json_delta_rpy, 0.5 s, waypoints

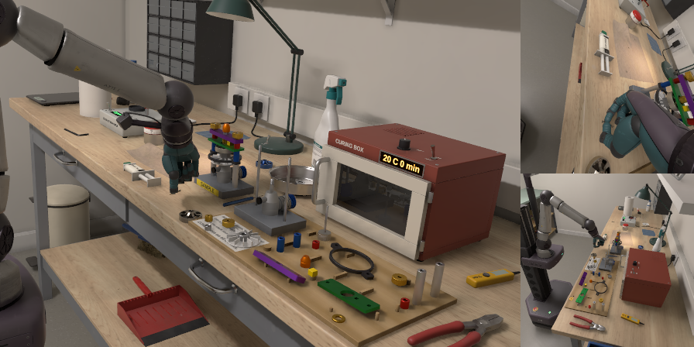R 478 102 24, -2 -19 -98, 52 84 -18, 0, tips 18 37 106, 20 52 108, 7 44 67, -10 42 60, -21 40 54. Base. Camera -73 -907 456, 58 75 -31, 80 -59 7

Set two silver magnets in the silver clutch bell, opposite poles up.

{"arm": {"position": {"x": -1.2, "y": 41.8, "z": -12.8}, "rotation": {"roll": 20.5, "pitch": 14.1, "yaw": 25.9}, "thumb": {"thumb_x": 0.0, "thumb_y": 3.5, "thumb_z": -1.7}, "index": {"index_x": 0.2, "index_y": -4.5, "index_z": -3.0}, "middle": {"middle_x": 0.0, "middle_y": 0.3, "middle_z": -3.8}, "ring": {"ring_x": 0.2, "ring_y": 1.1, "ring_z": -2.7}, "little": {"little_x": 0.0, "little_y": 1.1, "little_z": -2.3}}}
